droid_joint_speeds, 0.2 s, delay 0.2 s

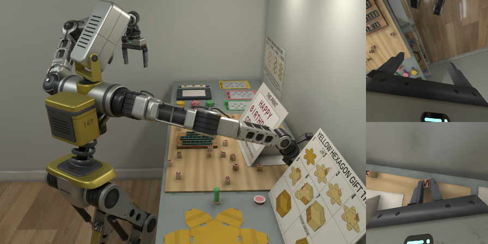R joints 60 93 -87 56 -68 29 -7, 359 -787 30, 52 -38 -76, -59 -81 0, 18. L joints 133 22 -101 87 -51 98 -116, 398 67 325, 0 0 -100, 0 100 0, 110. Torso joints 356. Base. Camera -860 -1037 790, 75 50 -43, 54 -84 -3

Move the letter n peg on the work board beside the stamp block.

[0.02, 0.05, 0.05, 0.08, -0.11, 0.04, 0.09, 0.89, 0.00, 0.00, 0.00, 0.00, 0.00, 0.00, 0.00, 0.00, 0.000, 0.000, 0.000, 0.00]
